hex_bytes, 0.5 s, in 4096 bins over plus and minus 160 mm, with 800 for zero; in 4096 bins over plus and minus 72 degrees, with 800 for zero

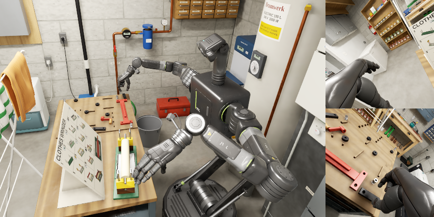R -257 808 1511, 0 100 0, -95 0 -31, 18, tips 15 23 125, 15 70 125, 6 43 75, -10 40 66, -21 39 59. L -24 608 548, -29 94 -19, 78 35 52, 96, tips 15 12 123, 21 -106 124, 4 -106 125, -13 -107 122, -28 -104 102. Base. Camera 881, 2 54 84, 100 -3 0

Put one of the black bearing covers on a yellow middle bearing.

7FB7F18C5800800800CFA800800800800800800800800800800800800800800800800800800800800800000800800800800800800800800800800800800800800800800800800
